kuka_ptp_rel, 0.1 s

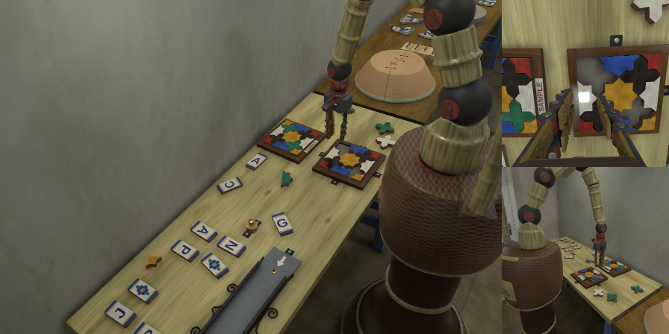R joints 40 26 28 110 -1 15 71, 379 -292 950, -1 1 -100, -94 35 1, 36. Torso joints 391. Base. Camera 251 1012 1963, 26 -70 -67, -96 -28 -8

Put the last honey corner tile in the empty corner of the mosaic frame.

PTP_REL {A1 -0.31, A2 -0.14, A3 0.05, A4 0.16, A5 -0.45, A6 -0.12, A7 0.74}
SET_base({forward 3.9, left 14.3, turn_left 0.00})
